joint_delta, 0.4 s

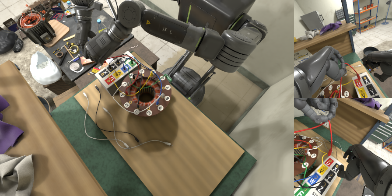R joints 102 50 -77 86 95 -67 29, 574 -205 272, -8 33 -94, 97 25 0, 14, tips 17 26 106, 18 67 108, 6 44 74, -10 40 66, -22 39 59. L joints 122 7 -95 70 81 -61 77, 601 -106 370, 16 -37 -91, -98 0 -17, 0, tips 18 -40 107, 19 -52 108, 6 -45 63, -10 -43 56, -22 -41 51. Torso joints 261. Base. Camera 687 294 832, -23 -29 -93, -74 67 -2

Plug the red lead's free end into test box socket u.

R496506505497508498485501t500500500i500500500m500500499r500500500l500500500 L498490501492495501505501t502482488i503516488m500500501r500500500l500500500 B500500500
